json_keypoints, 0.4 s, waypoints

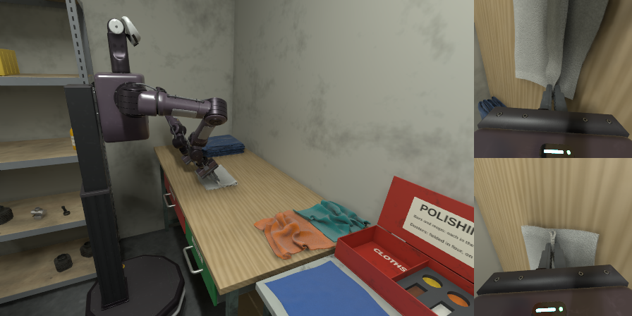R 468 -50 856, 56 -1 -83, -83 1 -56, 5. L 447 177 857, 57 0 -82, -82 1 -57, 4. Base. Camera -4 -1195 1441, 43 83 -34, 89 -45 3
{"right": {"points": [400.3, -49.0, 955.6, 477.9, -50.1, 863.3, 457.4, -50.0, 849.3]}, "left": {"points": [379.1, 177.1, 955.9, 437.1, 177.0, 850.2, 457.0, 176.9, 863.9]}, "base": [0.0, 0.0, 0.000]}

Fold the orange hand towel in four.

{"right": {"points": [393.4, -48.9, 947.8, 470.3, -50.0, 855.2, 453.9, -49.8, 843.7]}, "left": {"points": [371.1, 177.5, 946.6, 431.2, 177.3, 842.2, 448.9, 177.2, 854.6]}, "base": [0.0, -0.1, 0.000]}
